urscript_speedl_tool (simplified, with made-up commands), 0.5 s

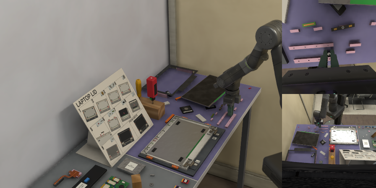R 393 1123 1612, 0 100 0, 54 0 84, 8. Base. Camera 1142, -4 52 86, 100 7 0

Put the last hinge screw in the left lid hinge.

speedl(in_tool([0.001, -0.026, -0.083, 0.00, 0.00, 0.09]), a=5)
rq_move(241)
set_base([0.000, 0.000, 0.000])
